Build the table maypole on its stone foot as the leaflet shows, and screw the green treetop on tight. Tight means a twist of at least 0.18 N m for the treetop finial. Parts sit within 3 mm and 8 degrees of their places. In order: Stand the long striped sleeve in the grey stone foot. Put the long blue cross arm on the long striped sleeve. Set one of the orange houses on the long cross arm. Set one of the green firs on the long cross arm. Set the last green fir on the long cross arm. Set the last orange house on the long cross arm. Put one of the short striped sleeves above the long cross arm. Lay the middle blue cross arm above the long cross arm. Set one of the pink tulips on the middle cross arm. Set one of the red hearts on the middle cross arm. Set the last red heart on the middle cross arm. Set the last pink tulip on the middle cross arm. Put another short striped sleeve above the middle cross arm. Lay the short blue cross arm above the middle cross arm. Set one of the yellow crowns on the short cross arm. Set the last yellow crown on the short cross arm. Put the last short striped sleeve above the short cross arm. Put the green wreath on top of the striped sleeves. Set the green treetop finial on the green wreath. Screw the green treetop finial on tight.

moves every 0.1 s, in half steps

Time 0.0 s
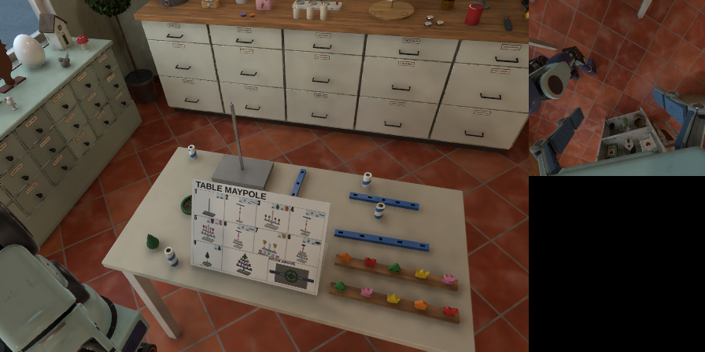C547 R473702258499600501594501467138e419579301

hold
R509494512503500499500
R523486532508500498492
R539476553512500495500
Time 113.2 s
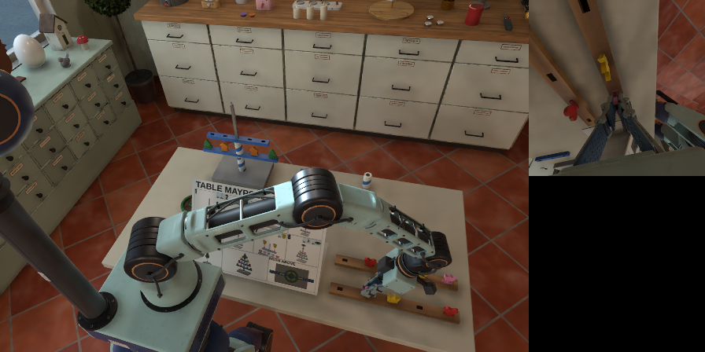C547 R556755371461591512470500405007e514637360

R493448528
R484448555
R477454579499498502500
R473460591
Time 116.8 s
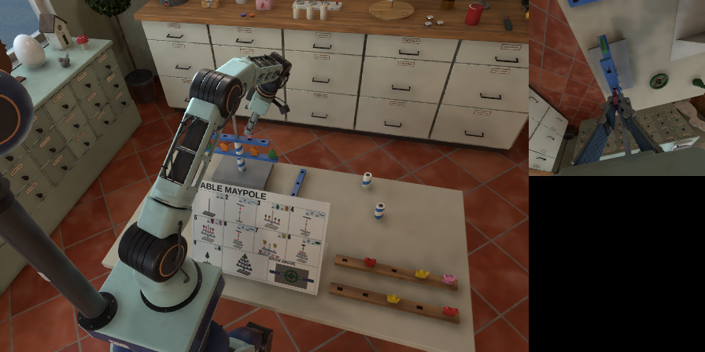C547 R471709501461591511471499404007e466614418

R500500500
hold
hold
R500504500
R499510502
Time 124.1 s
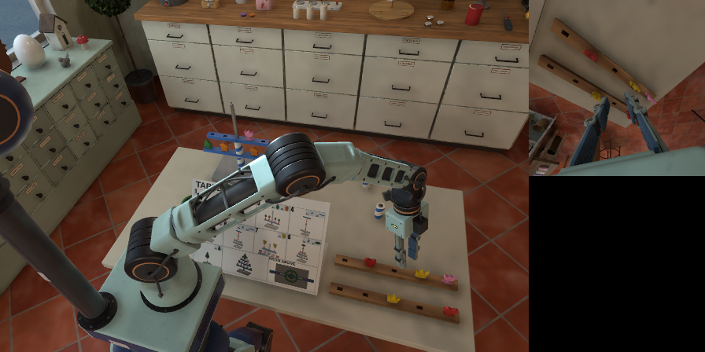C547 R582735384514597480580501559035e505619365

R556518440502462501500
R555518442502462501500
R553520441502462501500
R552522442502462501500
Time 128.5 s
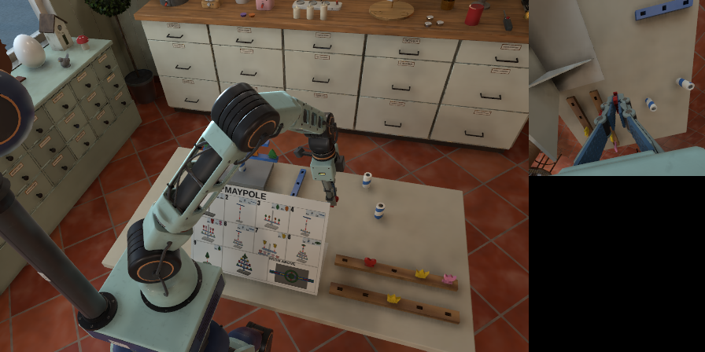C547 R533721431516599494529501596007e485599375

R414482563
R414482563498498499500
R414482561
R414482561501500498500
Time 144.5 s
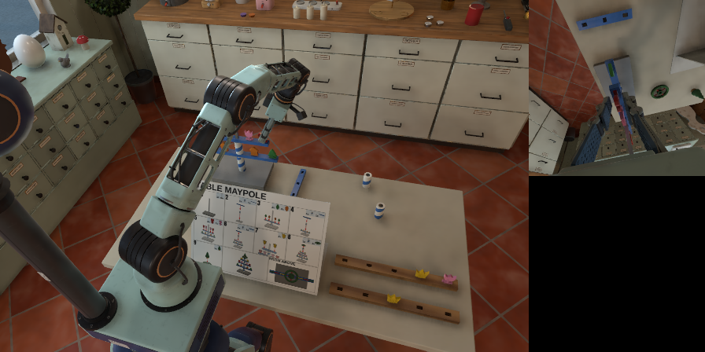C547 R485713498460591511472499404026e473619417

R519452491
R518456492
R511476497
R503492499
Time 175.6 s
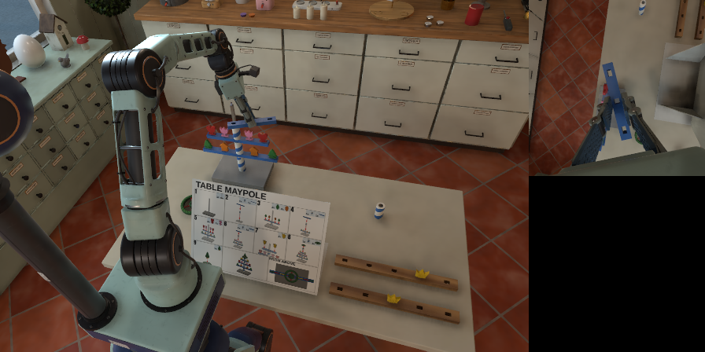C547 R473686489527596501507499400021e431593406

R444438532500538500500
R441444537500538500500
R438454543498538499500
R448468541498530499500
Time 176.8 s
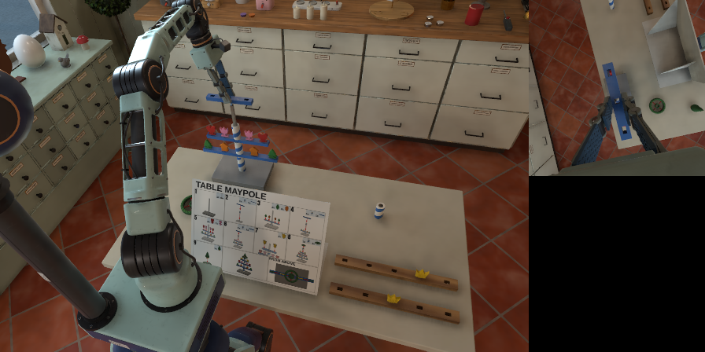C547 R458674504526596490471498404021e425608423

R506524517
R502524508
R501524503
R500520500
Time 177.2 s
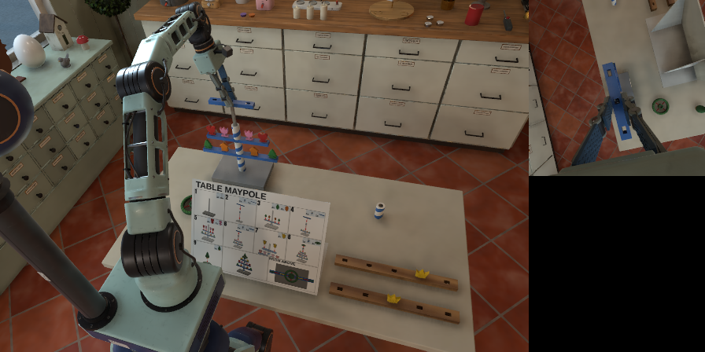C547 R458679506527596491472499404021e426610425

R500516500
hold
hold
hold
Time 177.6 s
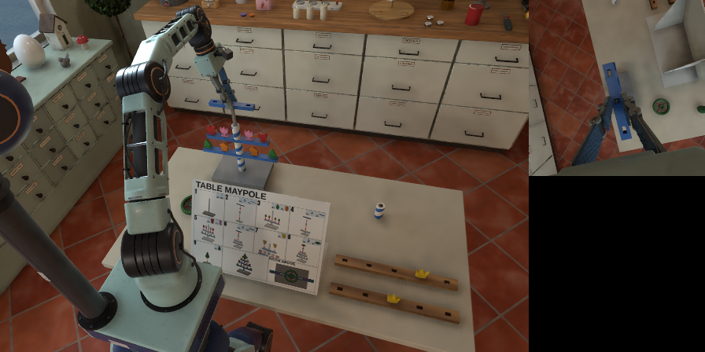C547 R458681506527596491472499404021e425610425

R501520498
R500544500
R500564500
R500570500
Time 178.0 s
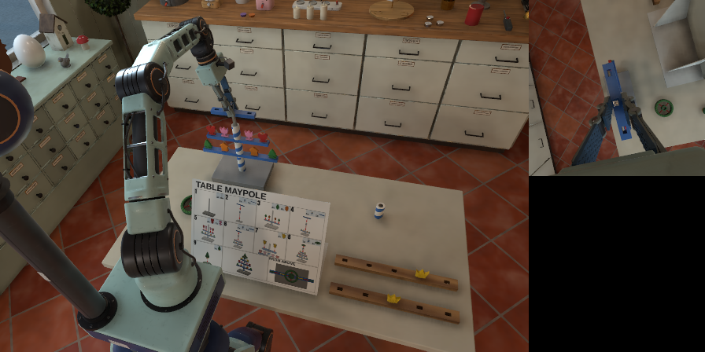C547 R458691506527596491472498404021e425611426

R500562500
R500546500
R500528500
R500520500
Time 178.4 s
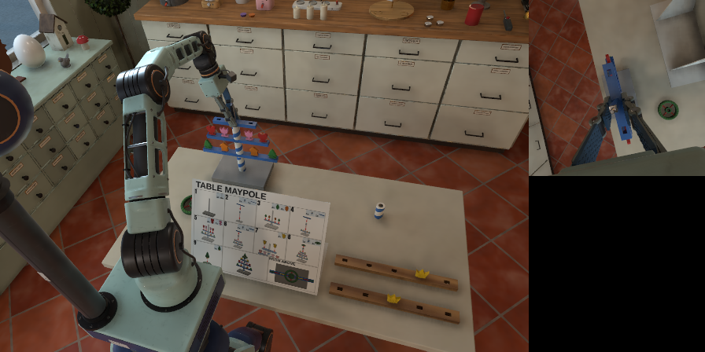C547 R458700506527596491472499404021e424613427

hold
hold
R500504500500500500518
hold
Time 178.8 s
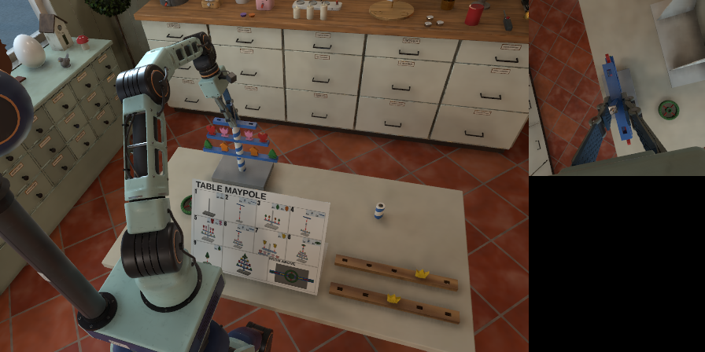C547 R458701506527596491472499404025e424613427

hold
hold
R500496500
R495476501
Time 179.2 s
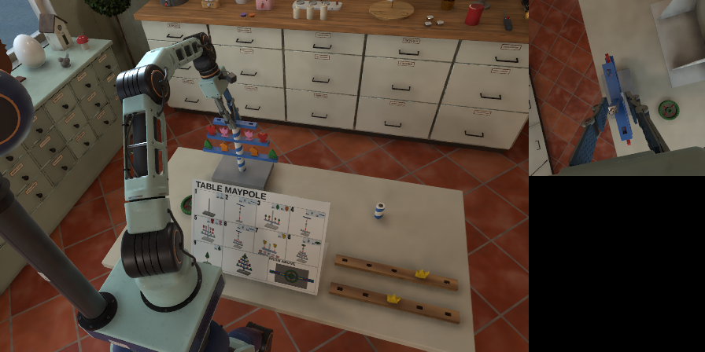C547 R458700506527596491472499404040e424614427

R489456503
R486448504
R486454504
R494474503
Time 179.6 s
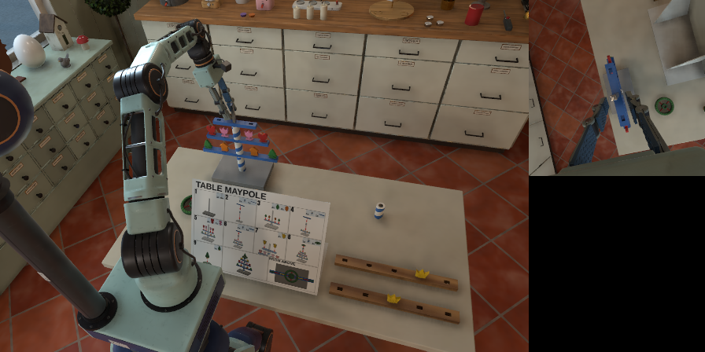C547 R455690506527596491472499404040e423612426

hold
hold
hold
R523500488501502503500
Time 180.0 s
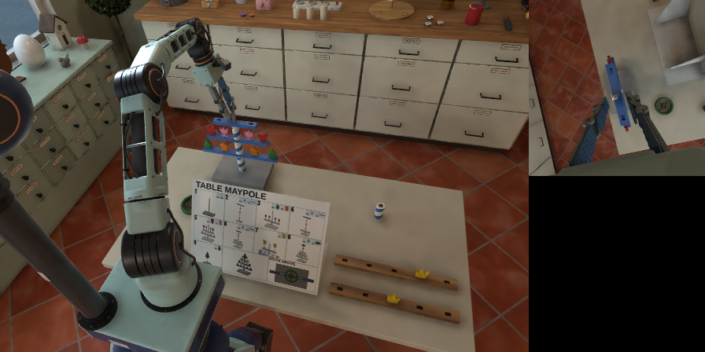C547 R455690506527596491472499404040e423612426

R551500476
R577500464501502505500
R589502455502502508500
R590508446502500508500
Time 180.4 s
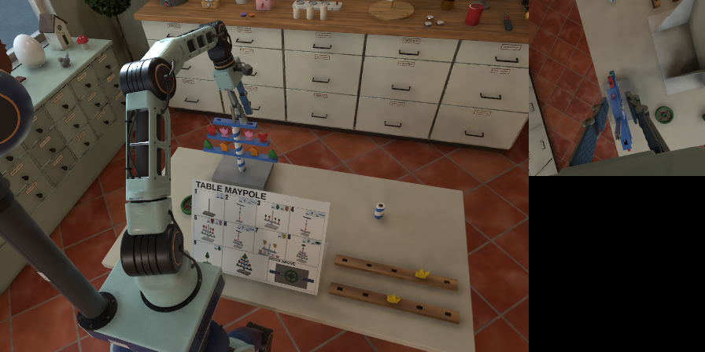C547 R472691498522597492470499404040e430606422

R586514437503500506500
R580522431503500506500
R575526431502500508500
R572530429500500507500
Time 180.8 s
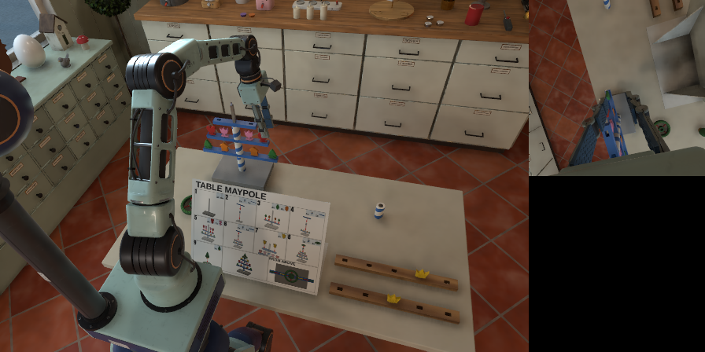C547 R490696483516599494471499404040e438599414

R571532426500500507500
R571532426503500506500
R569532425503500506497
R570534423502500508500
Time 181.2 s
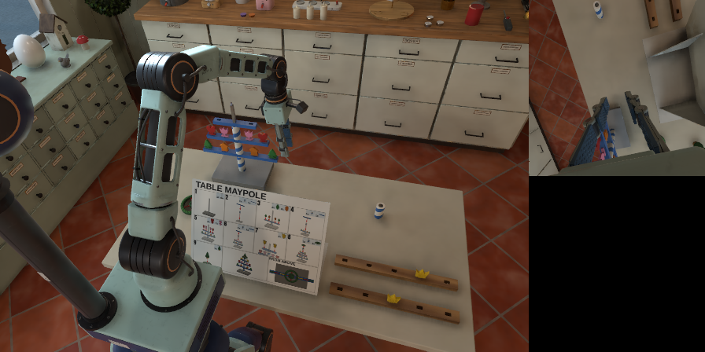C547 R503702469511599496471499404038e447595407

R569534425502500508500
R568534427502498508500
R567534425500498507500
R568536424500500507500
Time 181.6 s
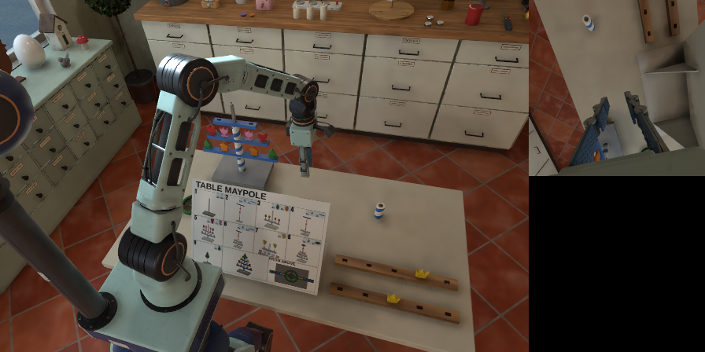C547 R518709452505600498472499404037e457596403

R568536424502500508500
R569534422503500506497
R566534423503500506500
R562534422502500508500
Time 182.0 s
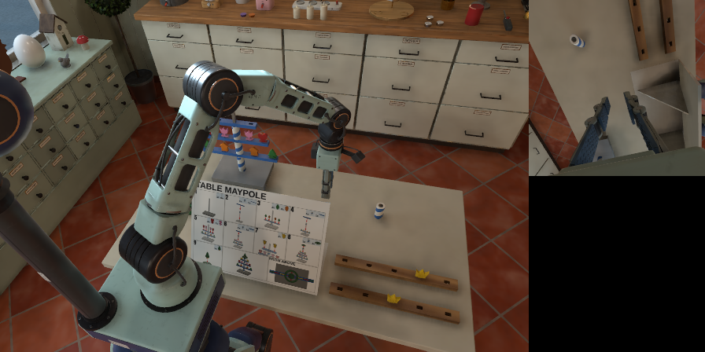C547 R534718433498600500472499404034e469599399

R564534419502500508500
R559534419502500508500
R557534415501500505500
R553534413501500505500
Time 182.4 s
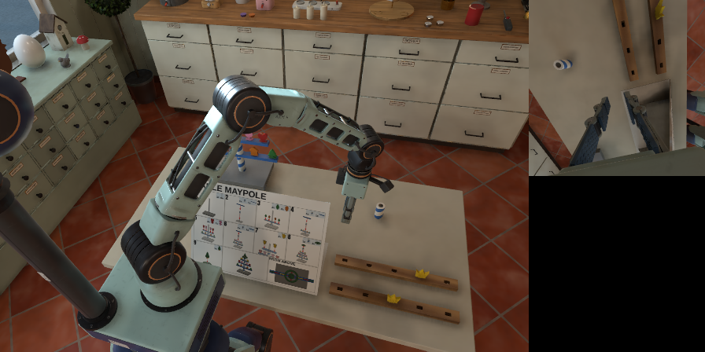C547 R547726415492600502472499404034e482604393

R549532413503500506500
R548532410503500506500
R550532411501502505500
R550534411500502507500
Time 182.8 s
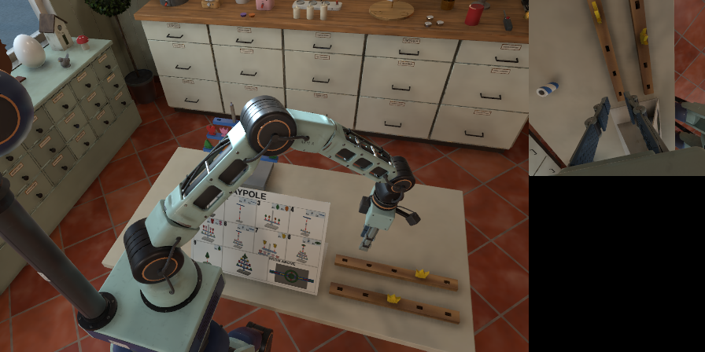C547 R557733395486599504471500404034e494611384

R549536413501500505500
R548536410501500505500
R546536413501502505500
R546540413501502505500
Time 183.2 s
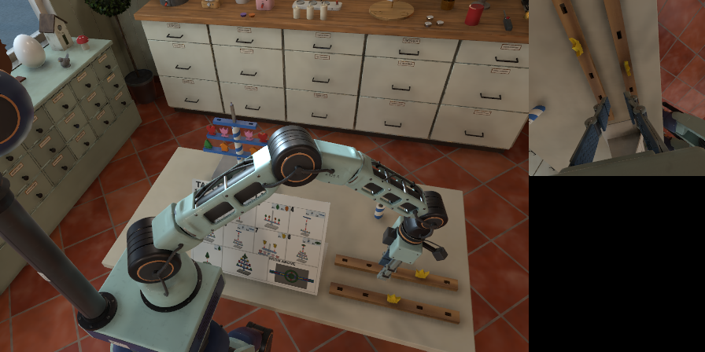C547 R567741376481598506471500404034e505622375

R544548417
R531558444500500500500
R516566472500500500500
R507560492
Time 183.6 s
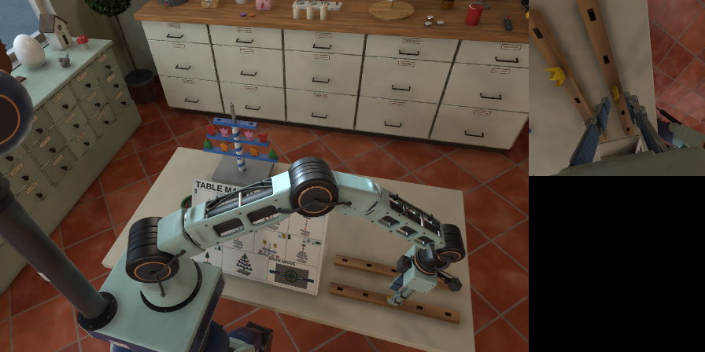C547 R573754366478597506471500404034e514636367

R503546499
R499526502
hold
hold
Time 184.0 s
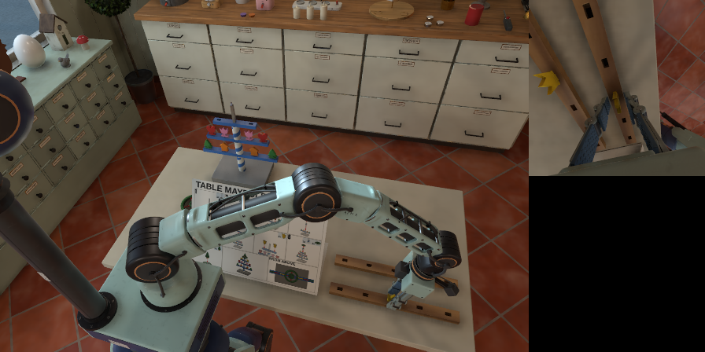C547 R573758366479598506471500404034e515640367

hold
R500500500500500500466
hold
hold
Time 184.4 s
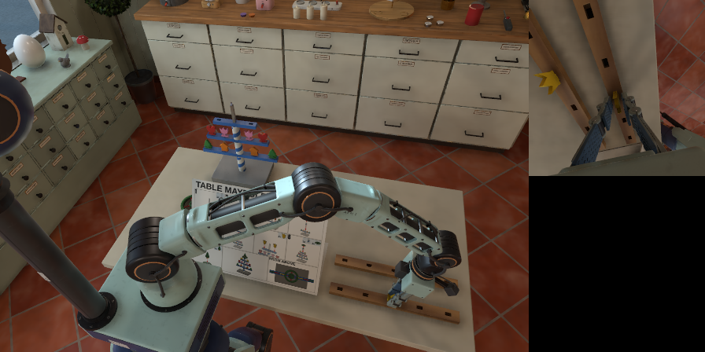C547 R573758366479598506471500404016e515640367

hold
hold
hold
R500496500
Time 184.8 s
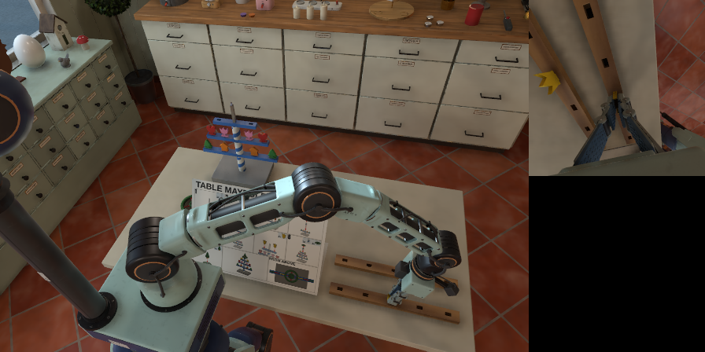C547 R573758366479598506471500404007e515640367

R500480500
R497460505
R485446526
R471442550
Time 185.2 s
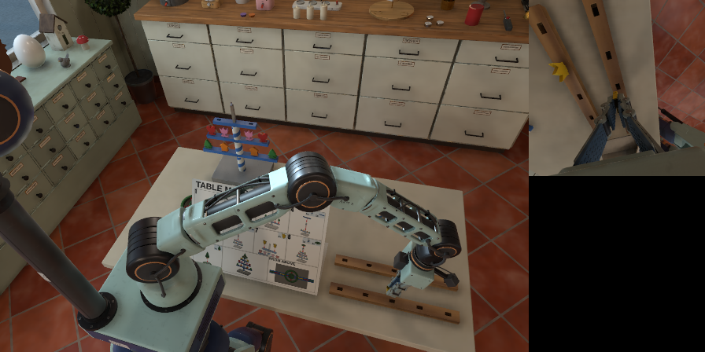C547 R571749370480598506471500404007e512634368

R458446568
R451454580
R448458585
R448460585501498503500
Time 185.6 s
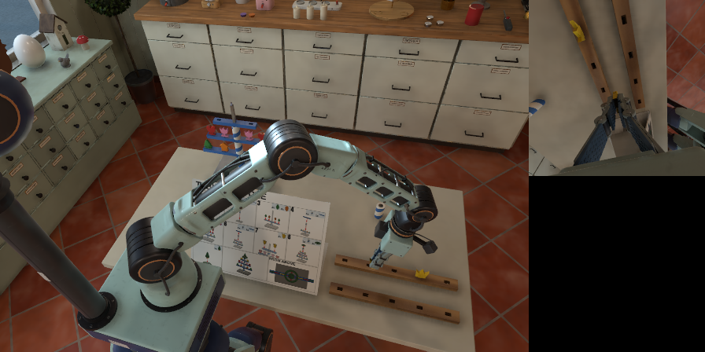C547 R560739387480598506471500404007e504621377

R447458587
R448460585
R445460586
R446460584
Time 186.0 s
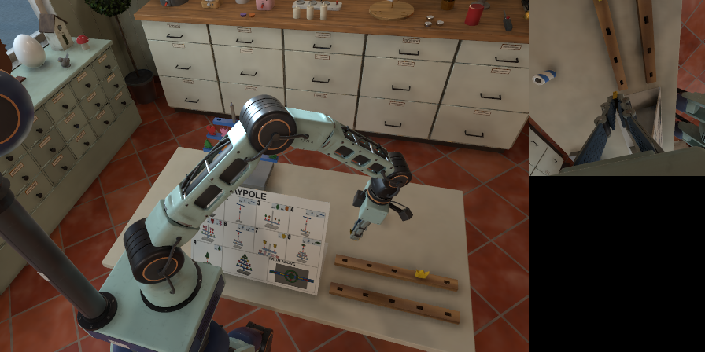C547 R550731403479598506472500404007e494612386

R446460584
R443460585
R443462582
R442462580
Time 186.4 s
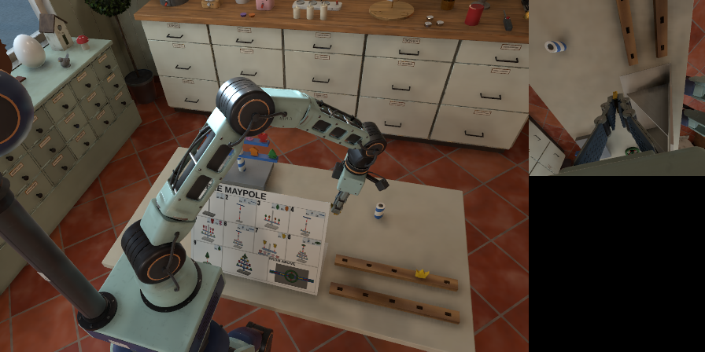C547 R537722424479598506472500404007e484605392

R439460580
R436460581
R437460579499498502500
R438462578
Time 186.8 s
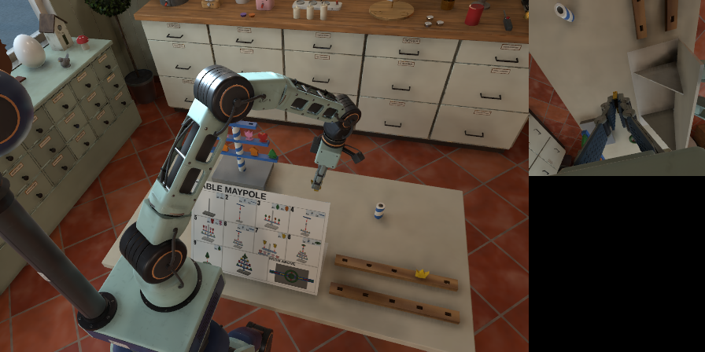C547 R523713441479598505472499404007e474600397

R436460578
R434460577
R437462577
R437460579
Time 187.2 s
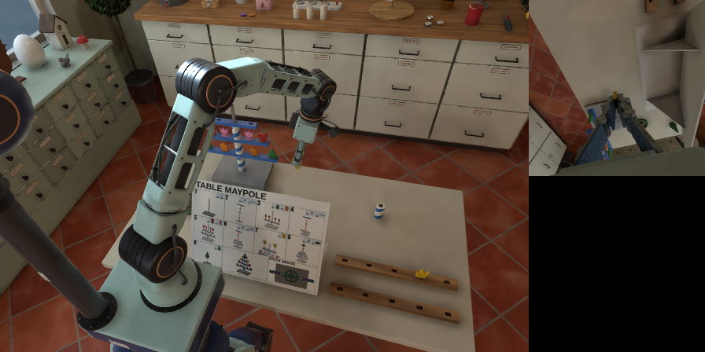C547 R511705456479598505472499404007e466598401

R436460578
R437460577
R436462574
R435462576
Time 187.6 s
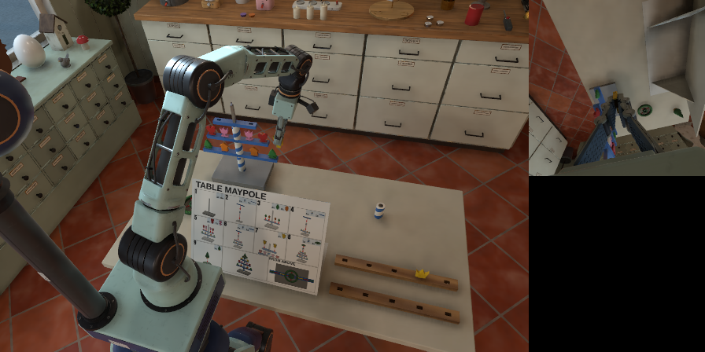C547 R495696475479598504472498404007e459598405

R435460580501500498500
R436460578
R435460576
R438464575
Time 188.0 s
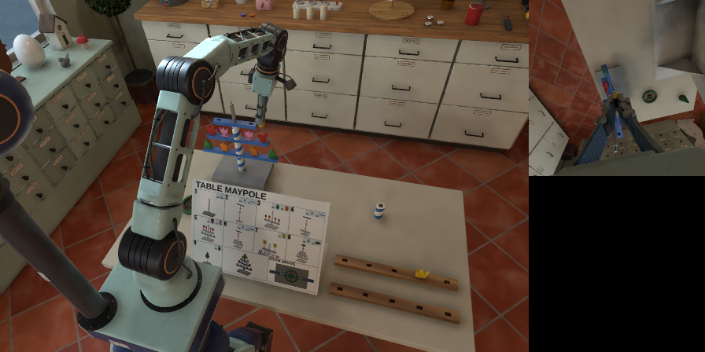C547 R481687492480598504472499404007e453601412

R445480567
R454504554
R476526530
R494538510
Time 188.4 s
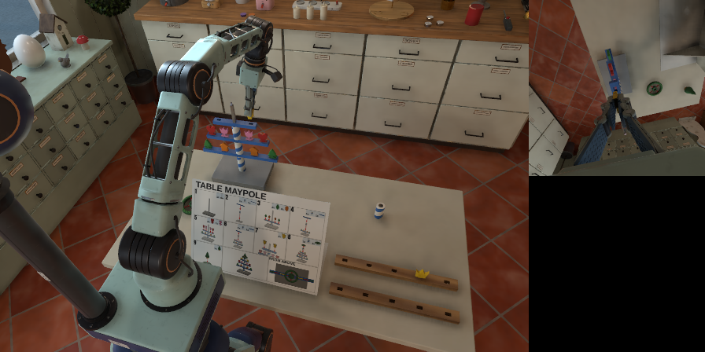C547 R473689501480598504472499404007e451607419

R502526501
R501510498
hold
hold
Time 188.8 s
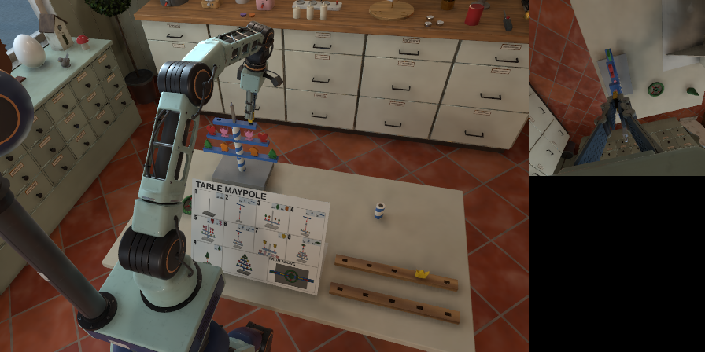C547 R474691501480598505472499404007e451607419

R500504500
R500510500502500501500
R498514499
R500516500
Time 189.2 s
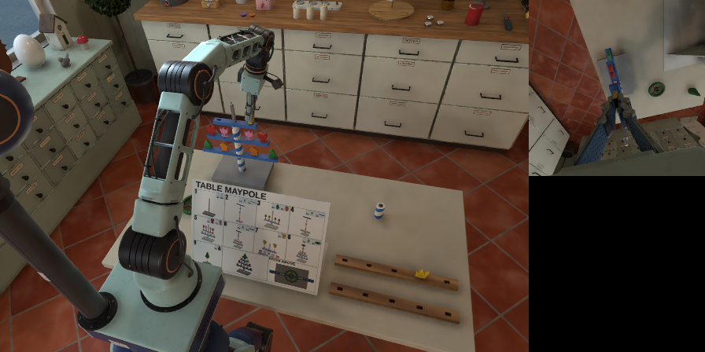C547 R473694501480598506472500404007e451607419

R500518500
R500518500
R500510500
hold
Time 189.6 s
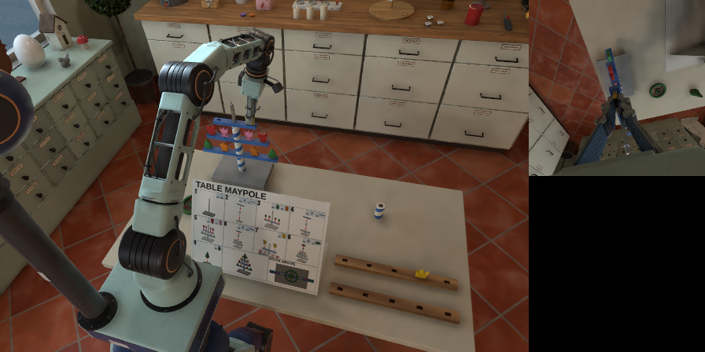C547 R473697501480598506472500404007e451608419

hold
R500500500500500500519
hold
hold
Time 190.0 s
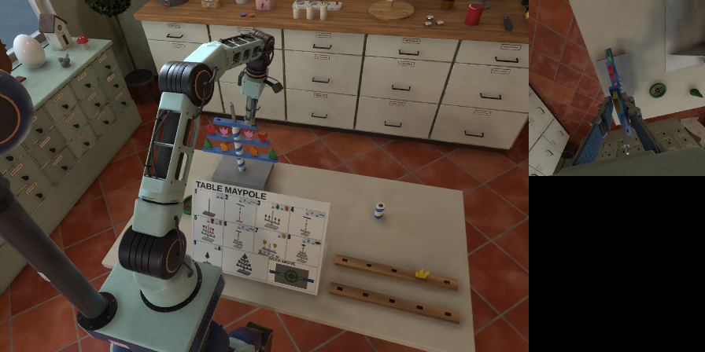C547 R473696501480598506472500404025e451608419

hold
R501496498
R505476499
R511456497
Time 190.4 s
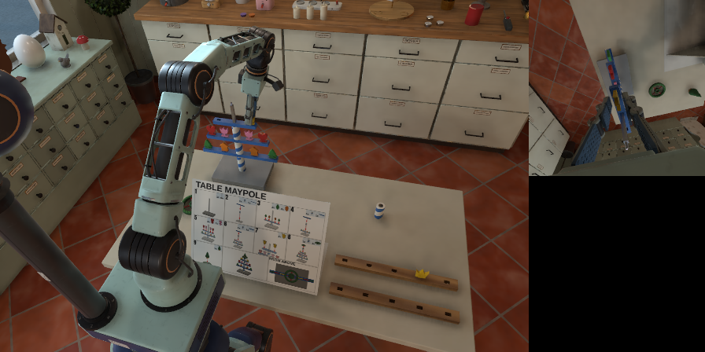C547 R474695501480598505472500404026e451607419

R511448497
R509454496
R505472499
hold
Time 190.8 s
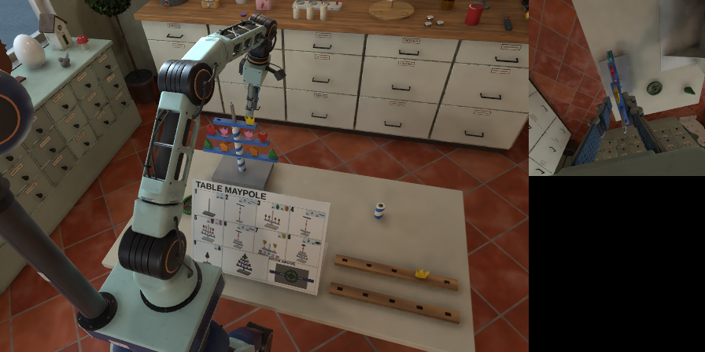C547 R476685500480598506472500404026e452606417

hold
hold
R516502488500490500500
R535504476500480500500
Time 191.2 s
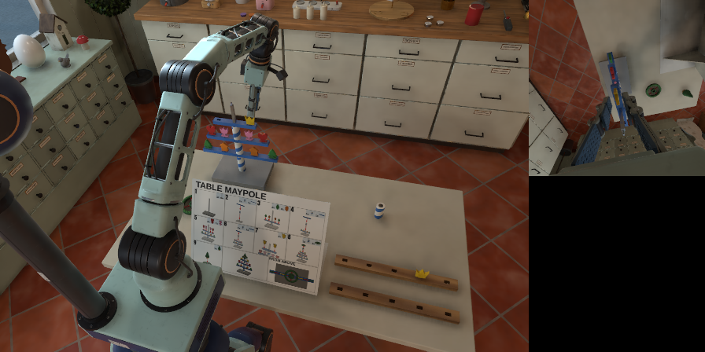C547 R478686499480598505477500403026e453606417

R553506464500472500500
R560508456498464499500
R561512455498462499500
R558516455499462502500
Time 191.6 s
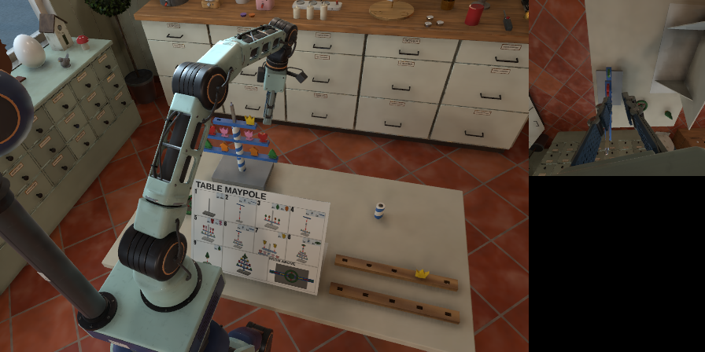C547 R491688490479598499503499400026e459607416

R556520452500462500500
R554522451500462500500
R552522451500462500500
R552524451498464499500
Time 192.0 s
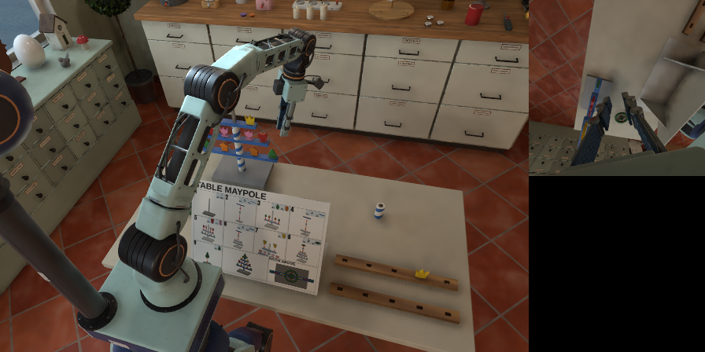C547 R502692479479598493531500405026e466608413

R552524451498464499500
R550524450500462500503
R550526450500462500500e529504482
R553526450500462500500
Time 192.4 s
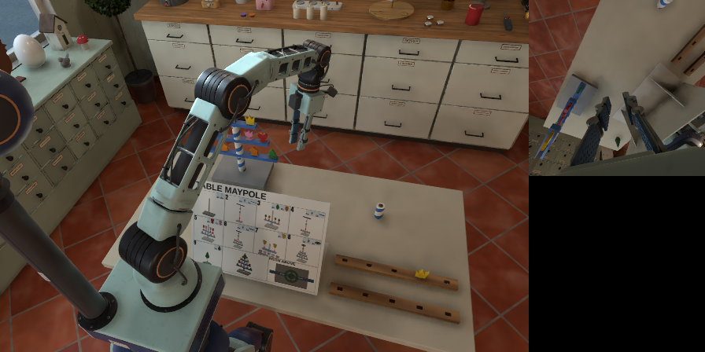C547 R513698468482598488557500418029e471609410

R552526451500462500500
R550526450498462499500
R548528449499462497500
R548528449501464498500
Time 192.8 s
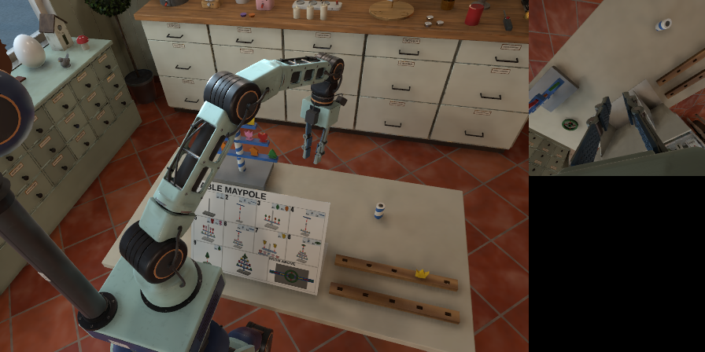C547 R524704457486598483578500437029e476610407

R550526450500464500503
R552526451500462500500
R549528452500462500500
R548526449498462499500
